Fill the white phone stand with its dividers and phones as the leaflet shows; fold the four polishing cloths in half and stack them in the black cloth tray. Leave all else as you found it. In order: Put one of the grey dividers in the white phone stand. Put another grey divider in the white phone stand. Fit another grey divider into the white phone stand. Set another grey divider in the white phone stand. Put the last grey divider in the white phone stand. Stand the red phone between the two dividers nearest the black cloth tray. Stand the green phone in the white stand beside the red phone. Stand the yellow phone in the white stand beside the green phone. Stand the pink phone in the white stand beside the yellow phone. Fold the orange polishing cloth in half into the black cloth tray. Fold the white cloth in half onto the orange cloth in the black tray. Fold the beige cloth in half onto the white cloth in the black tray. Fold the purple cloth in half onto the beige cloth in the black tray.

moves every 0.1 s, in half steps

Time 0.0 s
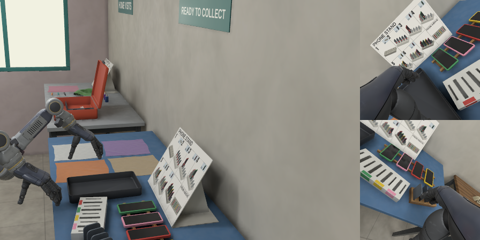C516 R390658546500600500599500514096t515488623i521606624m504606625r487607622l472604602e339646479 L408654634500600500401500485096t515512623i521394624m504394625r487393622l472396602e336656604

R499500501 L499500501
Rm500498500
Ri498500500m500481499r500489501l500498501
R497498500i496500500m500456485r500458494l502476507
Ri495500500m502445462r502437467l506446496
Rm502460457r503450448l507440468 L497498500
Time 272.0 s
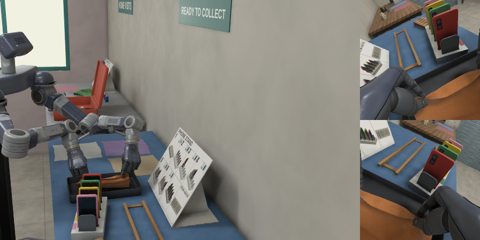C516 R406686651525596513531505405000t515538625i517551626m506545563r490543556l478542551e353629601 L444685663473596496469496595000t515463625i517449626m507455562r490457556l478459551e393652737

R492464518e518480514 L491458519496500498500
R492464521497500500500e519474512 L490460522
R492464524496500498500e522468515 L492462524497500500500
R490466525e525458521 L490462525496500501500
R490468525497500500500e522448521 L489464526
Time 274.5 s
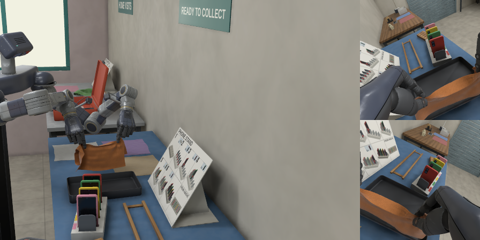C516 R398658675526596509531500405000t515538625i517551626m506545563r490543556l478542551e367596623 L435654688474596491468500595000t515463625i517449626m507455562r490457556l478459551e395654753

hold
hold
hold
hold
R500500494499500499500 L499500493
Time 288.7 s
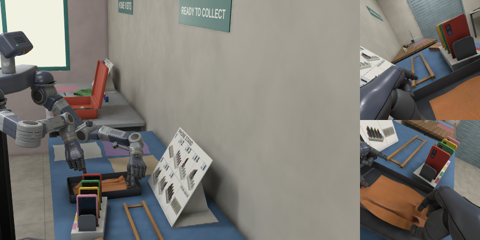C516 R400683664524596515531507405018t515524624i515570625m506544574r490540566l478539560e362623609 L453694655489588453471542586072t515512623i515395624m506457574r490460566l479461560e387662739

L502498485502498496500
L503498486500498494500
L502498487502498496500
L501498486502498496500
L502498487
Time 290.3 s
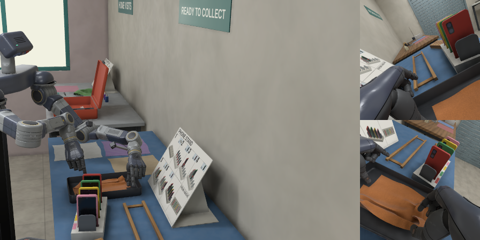C516 R400683664524596515531507405018t515524624i515570625m506544574r490540566l478539560e362623609 L453692653494590457471540587072t515512623i515395624m506457574r490460566l479461560e386663738

L489504526504500502500e499518523
L492508518
L495512510
L500508503
L499506501
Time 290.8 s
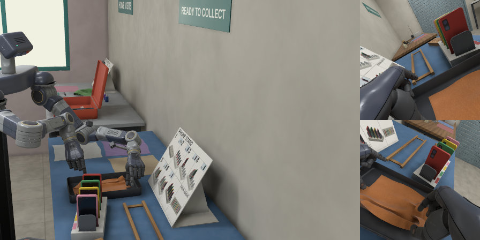C516 R400682664524596515531507405018t515524624i515570625m506544574r490540566l478539560e362623609 L452695657494591459471538588072t515512623i515395624m506457574r490460566l479461560e385666742

L499502501
hold
hold
hold
L497502500
L497504500
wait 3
L499502499
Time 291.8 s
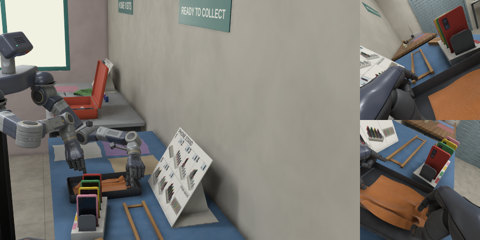C516 R400683664524596515531507405018t515524624i515570625m506544574r490540566l478539560e362623609 L452695657494591459471538588072t515512623i515395624m506457574r490460566l479461560e385666742

L500500494
L500500492
L501500489t500499500
L501500486
L502500485499500499500
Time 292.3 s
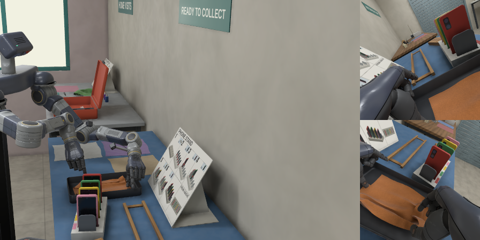C516 R400683664524596515531507405018t515524624i515570625m506544574r490540566l478539560e362623609 L453695654493591459471538588072t515512623i515395624m506457574r490460566l479461560e386664740

L503500486496500498500
L503500489
L502500487
L501500489t499498500
L500500492t499497500
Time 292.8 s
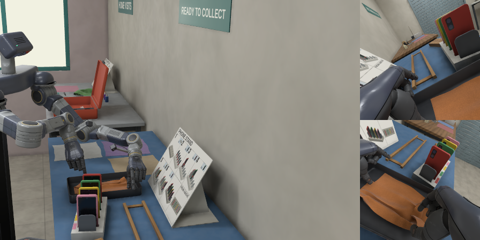C516 R400682664524596515531507405018t515524624i515570625m506544574r490540566l478539560e362623609 L454695651494590458471539588072t515512623i515395624m506457574r490460566l479461560e387660736

L500500494t500496501
L500500497
Lt500497501
hold
L497500500499500499500t499499500
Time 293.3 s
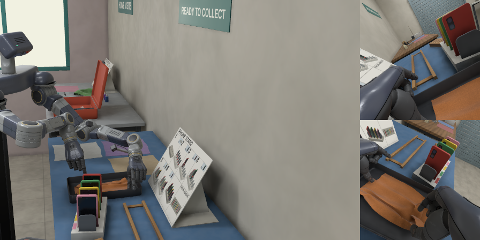C516 R400683664524596515531507405018t515524624i515570625m506544574r490540566l478539560e362623609 L454695650494590458471539587067t516508624i515395624m506457574r490460566l479461560e388659736

hold
hold
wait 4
Lt500500499
Lt500500499
Lt501500500
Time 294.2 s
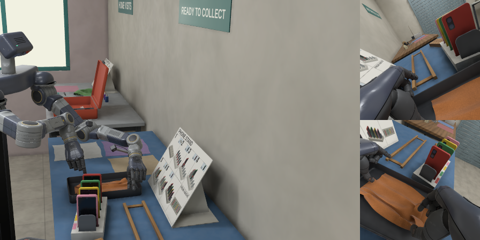C516 R400683664524596515531507405018t515524624i515570625m506544574r490540566l478539560e362623609 L454695650494590457471539587067t515508623i515395624m506457574r490460566l479461560e388660736

Lt500500501
hold
hold
hold
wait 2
Lt500501499
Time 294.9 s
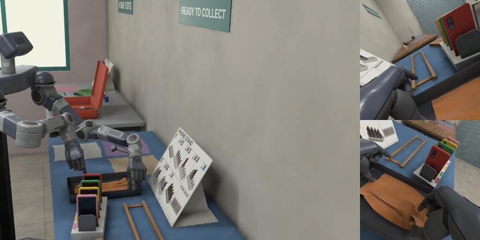C516 R400682664524596515531507405018t515524624i515570625m506544574r490540566l478539560e362623609 L454695650494590457471539587067t516507624i515395624m506457574r490460566l479461560e388660736

hold
hold
hold
Lt500499501
hold
Lt501500500
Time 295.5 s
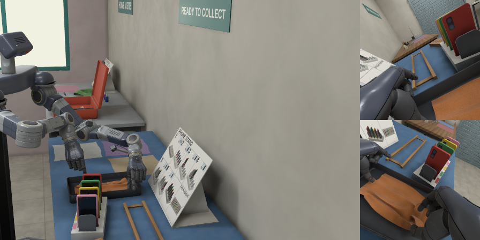C516 R400682664524596515531507405018t515524624i515570625m506544574r490540566l478539560e362623609 L454695650494590457471539587067t515507624i515395624m506457574r490460566l479461560e388660736

hold
hold
hold
hold
hold
hold
hold
hold
hold
hold
Lt499500500
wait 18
Lt500501500
hold
hold
hold
hold
hold
hold
hold
hold
hold
hold
R506506497499500501500t500504500i500496500 L500500497
R513510494497500503500 L500498494497500500500
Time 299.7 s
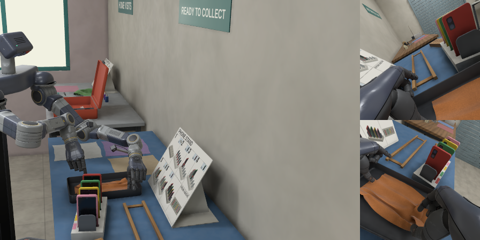C516 R401683663523596515531507405015t515526624i515568625m506544574r490540566l478539560e362624609 L455695649494590457471540587068t516508623i515395624m506457574r490460566l479461560e388659735

R517514492497500503500t500504500i500496500 L500498492
R519516491497500503500t500504500i500496500 L502500490
R519516491497500503500i500496500e503498503 L502500487499500499500
R519514491497500503500i500498500e504494504 L502498490
R520514490497498503500t501512497i501488497m500500498r500501498l501500498 L502498493
